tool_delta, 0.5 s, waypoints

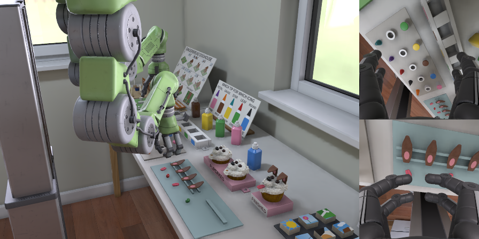R -54 565 1082, 1 100 -1, 51 -1 -86, 19, tips 18 -18 131, 18 17 131, -18 17 131, -18 -17 131. L -100 471 1494, 0 100 0, 99 0 -16, 126, tips 18 74 147, 18 -74 147, -18 -74 147, -18 74 147. Base. Camera 639, -1 37 93, 100 2 0

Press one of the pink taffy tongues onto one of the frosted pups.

R477477537501500471499t500500500i500500500m500500500r500500500 L500501500500500501500 B501501500
